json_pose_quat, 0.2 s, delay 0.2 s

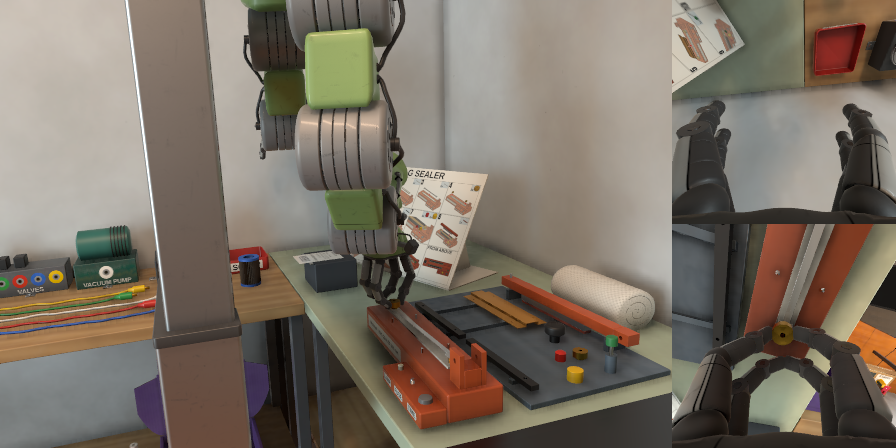R 255 170 71, 0 0 -100, -94 -34 0, 16, tips 19 -17 146, 18 15 145, -18 5 141, -18 -5 141. L 185 770 329, 5 25 -97, -99 12 -1, 126, tips 18 74 147, 18 -74 147, -18 -74 147, -18 74 147. Base. Camera -116 -852 472, 25 94 -22, 96 -27 -6
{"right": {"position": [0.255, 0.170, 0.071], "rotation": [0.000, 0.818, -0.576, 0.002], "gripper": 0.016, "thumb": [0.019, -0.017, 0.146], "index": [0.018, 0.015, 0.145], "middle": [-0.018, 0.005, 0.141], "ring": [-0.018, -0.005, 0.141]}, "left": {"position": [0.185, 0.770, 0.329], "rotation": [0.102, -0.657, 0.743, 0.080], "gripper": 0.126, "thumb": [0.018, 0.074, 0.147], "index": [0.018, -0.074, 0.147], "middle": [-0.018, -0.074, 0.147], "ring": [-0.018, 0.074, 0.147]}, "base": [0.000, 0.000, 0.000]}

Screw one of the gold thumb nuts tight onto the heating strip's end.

{"right": {"position": [0.249, 0.168, 0.072], "rotation": [0.000, 0.897, -0.442, -0.001], "gripper": 0.001, "thumb": [0.018, 0.018, 0.125], "index": [0.018, -0.031, 0.113], "middle": [-0.018, -0.028, 0.117], "ring": [-0.018, 0.028, 0.117]}}
